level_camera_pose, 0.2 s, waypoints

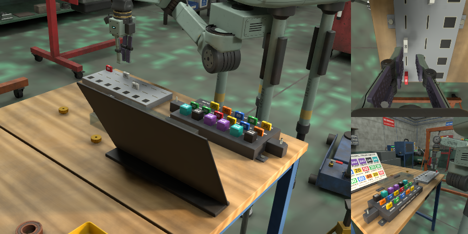R -163 526 1440, 0 100 0, -63 0 -77, 21. Base. Camera 1487, 3 47 88, 100 -5 0
R459632610500600500437500423021 B500500500

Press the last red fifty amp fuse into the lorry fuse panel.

R445636624500600499437499422021
